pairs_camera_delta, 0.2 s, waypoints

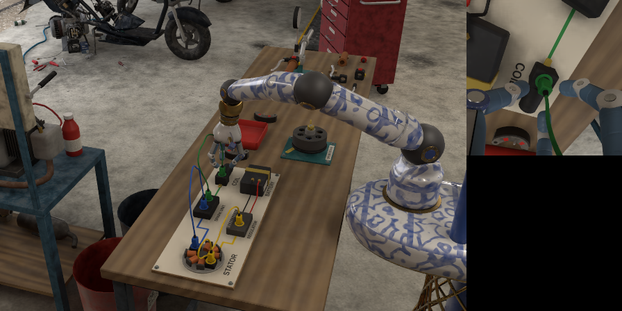R -31 20 1763, -11 83 54, -93 -28 24, 40, tips 0 -28 146, 25 14 146, -24 14 146. Base. Camera 1857, 0 -86 -51

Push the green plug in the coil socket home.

position x=+14 y=-11 z=-13 rotation rx=+0.3 ry=-0.6 rz=+1.0 grip=+1 thumb thumb_x=+0 thumb_y=+0 thumb_z=+0 index index_x=+0 index_y=+0 index_z=+0 middle middle_x=+0 middle_y=+0 middle_z=+0
